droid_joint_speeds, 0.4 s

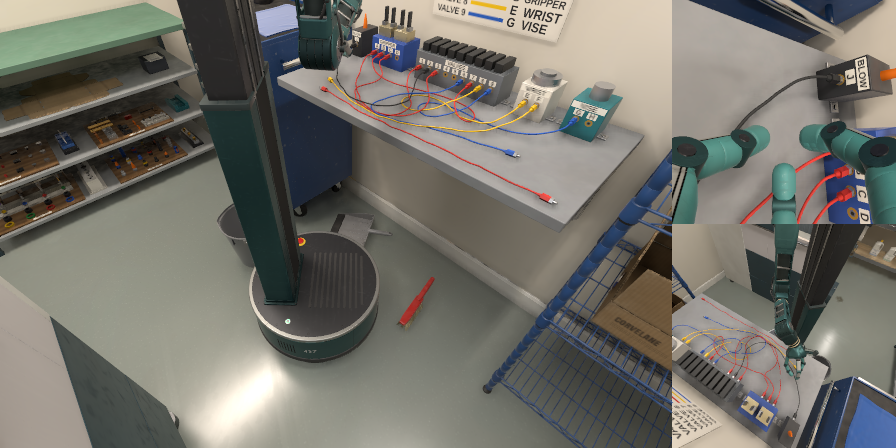R joints -78 -3 107 35 -79 42, 104 436 971, 13 76 -63, 90 17 39, 26, tips 0 -21 153, 19 11 152, -18 10 152. Torso joints 827. Base. Camera 162 -794 1391, -5 69 -72, 100 4 -3

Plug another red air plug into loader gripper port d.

[0.67, -0.41, 0.14, 0.34, -0.57, -1.58, 0.83, 0.000, 0.000, 0.000, 0.000, 0.000, 0.000, 0.000, 0.000, 0.000, 0.000, 0.000, 0.000, 0.000]
